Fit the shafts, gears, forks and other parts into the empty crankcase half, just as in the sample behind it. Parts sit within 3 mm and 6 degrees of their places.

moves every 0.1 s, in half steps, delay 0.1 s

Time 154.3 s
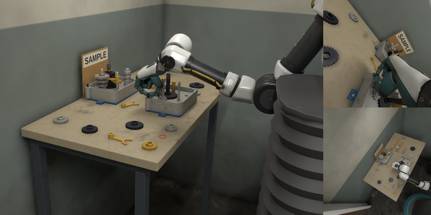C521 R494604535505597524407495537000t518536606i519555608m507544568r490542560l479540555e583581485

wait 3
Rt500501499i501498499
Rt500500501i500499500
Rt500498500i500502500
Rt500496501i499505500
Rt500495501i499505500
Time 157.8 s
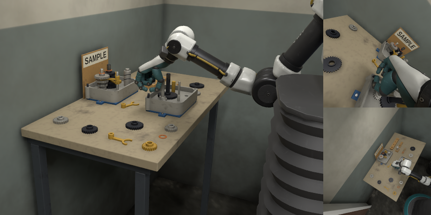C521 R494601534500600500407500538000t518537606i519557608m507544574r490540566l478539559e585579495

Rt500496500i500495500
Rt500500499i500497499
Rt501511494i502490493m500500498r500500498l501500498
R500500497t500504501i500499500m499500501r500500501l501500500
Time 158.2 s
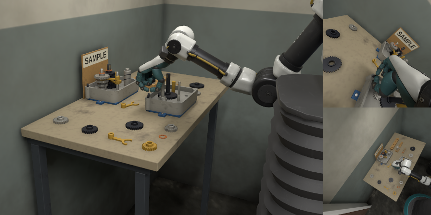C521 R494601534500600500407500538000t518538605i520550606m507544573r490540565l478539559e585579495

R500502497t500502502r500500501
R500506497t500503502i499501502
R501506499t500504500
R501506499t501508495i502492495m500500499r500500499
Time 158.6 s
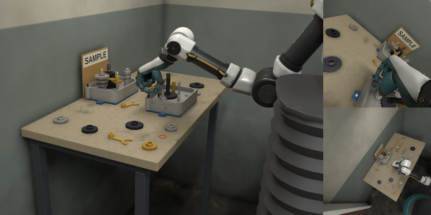C521 R494602534500600500407500538000t518540607i519552608m506544574r490540566l479539559e585579495

R500506500t500504497i501494497m500500497r500500497l501500497
R501510499t501506496i502493496
R501514499t503517488i504484488m500500497r500500497
R503518497t505526479i505477479m500500497r500500497l500500498
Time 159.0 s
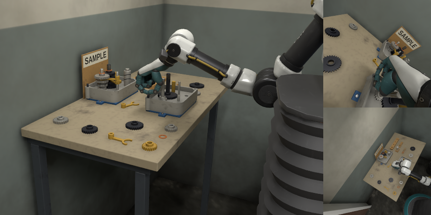C521 R493604534500600500407499538000t517541605i522550607m506544571r490540563l479539557e586579495

R503520497499500499500t505527478i504477478m500500497l500500498
R501520499m500500497r500500497l500500498
R501522499t506526479m500500497r500500497l500501498
R503522497m500500497l500501498
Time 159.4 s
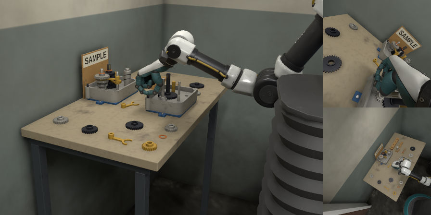C521 R493604534499600500407499538000t516542605i520550606m506544568r490540560l479540554e585579495

R506522495m500500497r500501497l500501498
R509522495m500500497l500501498
R510522499
R508522503m500501498r500501499l500501499
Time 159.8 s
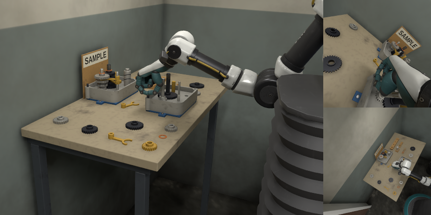C521 R493604534498600500407498538000t516542605i520551606m506544564r490541557l478541552e586580494

R507522505
R505522503r499501499
R504522499r499501499
hold
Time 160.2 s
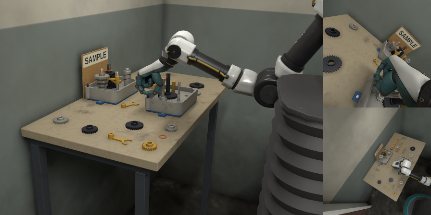C521 R493604534499600500407499538000t516542605i520550606m506545563r490542556l478542551e586579495

Rr500501499
hold
hold
R504512499
R503500500
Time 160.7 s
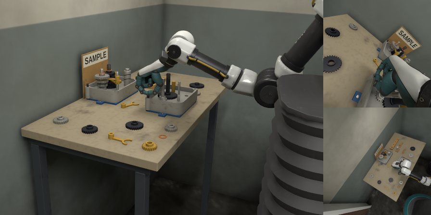C521 R493604534499600500407499538000t516542605i520550606m506545563r490543556l478542551e586579495

R501484499i506476478
R501470499
R500464497t506524481i505478481
R502470496t506523482i505479482r500500501
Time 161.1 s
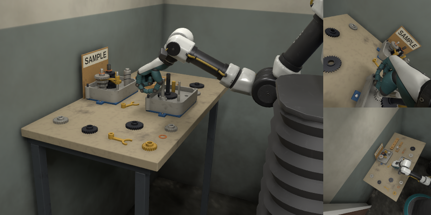C521 R493601535500600500407500538000t516542606i520551607m506545563r490543556l478542551e584579495

Rt505521484i504480484m500500501
Rt505520485i504481485l500500501
R501496499m500500502r500500501
R501496499t505519486i504482486
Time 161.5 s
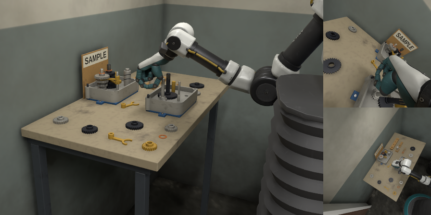C521 R493598534500600500407500538000t516542606i520550607m506545564r490543557l478542552e584578496

Rt504517487i503484487m500501498r500501498l500501498
Rt504515489i504486489
Rt503512491i503489491
Rt503510493i503491493m500501497r500501498l500501498
Rt502506495i502495496r499501498
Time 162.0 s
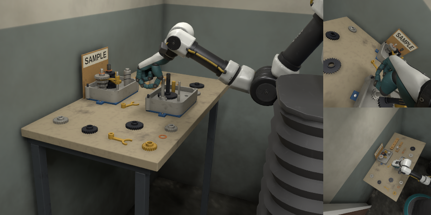C521 R493598534500600500407500538000t516542606i519550607m506546562r490543555l478543550e584578496

Rt501501498i501500499
R506494489500494500500t501499498i501502499
R513486475499486501500t500491500i498510501m500499505r500498504l501498503
R521488463497476500500t500483502i497518502m500498509r500498507l501498507
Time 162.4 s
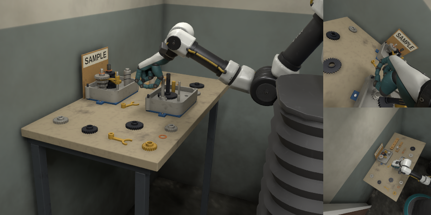C521 R494598534500600500407500536000t517540605i521552607m506547560r489544554l477543549e584578496

R529502451497468500500t499482502i497519502m500498509r501497509l502496510
R532514442497462500500t500488501m500500506
R532518440494460500500i498505500m500500506
R531516441494460500500t500499500m500499505r500500502l500500502
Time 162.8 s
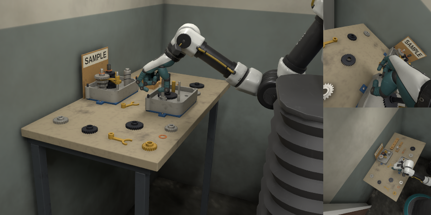C521 R500599523501600498401501512021t516522606i518572609m506545570r490540563l479539558e592582495

R532518442494460500500t500501500i499499499r500500502
R533518441494460500500
R533518441494462500500r500500502
R532518440494462500500t500501500i500499500
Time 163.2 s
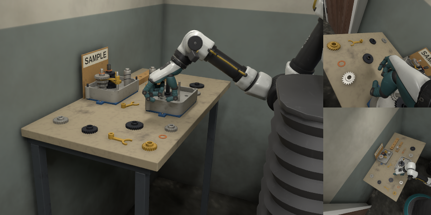C521 R506603511502600494401501483020t517522606i517571608m506543574r490540565l479539560e598584493

R532518440494462500500
R527522446494464500500t500501500i500499500
R521528457497472500500
R513526472497482500500
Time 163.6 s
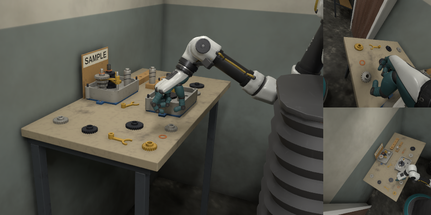C521 R513608499504600492409500458019t517523606i517570608m506543574r490540566l479539560e602586489

R507512486
hold
hold
hold
hold
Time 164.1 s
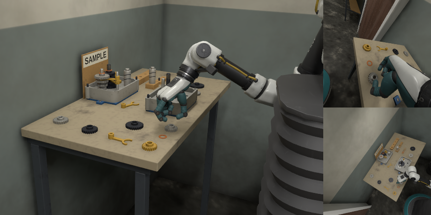C521 R514611497505599491412500453018t517523606i517570608m506543574r490540566l479539560e603586489

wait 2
R501514501
R501530504501500499500
R503532503
R500518500
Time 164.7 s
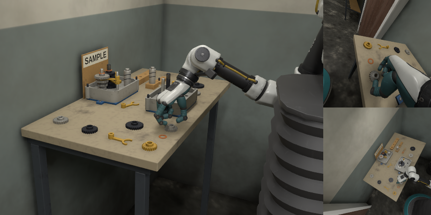C521 R514615498505599491412501453018t517523606i517570608m506543574r490540566l479539560e603586489

R500506497
hold
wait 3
R501498499t501504500i501495500
R500500497
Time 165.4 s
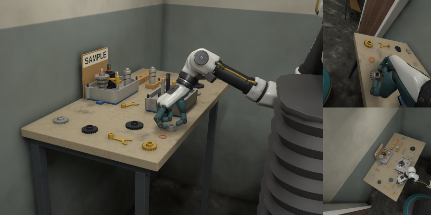C521 R514617498505600491412501453018t517523606i517570608m506543574r490540566l479539560e604586488

Rt501504500i501495500
Ri500495500
Rt500502500i500495500
Rt500502500i500495500
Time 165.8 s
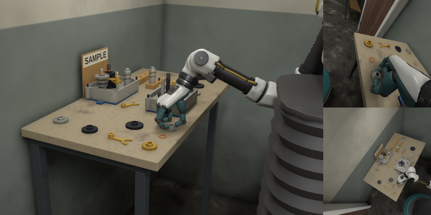C521 R514618498505600491412500453011t518528606i518564608m506543574r490540566l479539560e604586488

Rt500499500i501495500
Rt500505497i501494497m500500499r500500499l500500499
Rt501513494i502489493m500500497r500500497l500500497
Rt502520491i503485490l501500497
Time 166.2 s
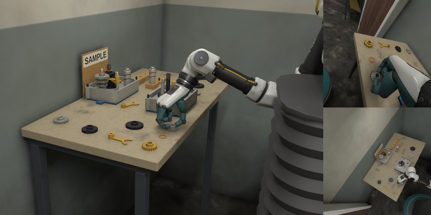C521 R514617498505600491412500453009t518528606i518560608m506543574r490540566l479539560e604586488

Rt502518491m500500497r500500497
Rt502519490i504481489m500500497r500500497l501501498
R500494500m500500497l500500498
R500486500m500500497r500500497l500500498
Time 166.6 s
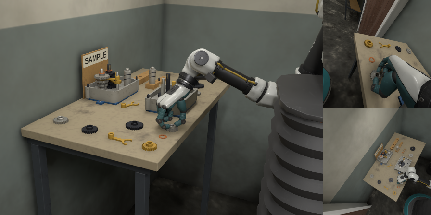C521 R514617498505600491412500453008t518530607i518562608m506543569r491540562l479540556e604586488

R499470499m500500497r500500497l500500498
R500458497
R500468497i504481488m500500497r499501497l500501498
hold
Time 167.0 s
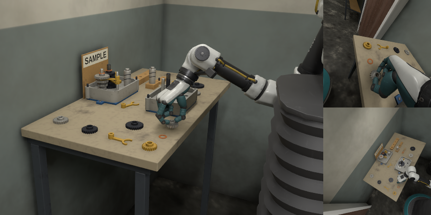C521 R514612498505600492412500453007t519530607i518562608m506543566r491540559l479540554e603586489

hold
Rt500519490m500501498r500501499l500501498
hold
R500482503
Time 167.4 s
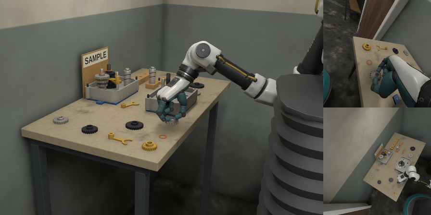C521 R514611498505600492412501453008t519530607i518562609m506544563r490541557l478541552e603586489

R499458511501502501500i504480487r500501499
R492440534504506507500
R486436560505512512500
R481440578505516514500
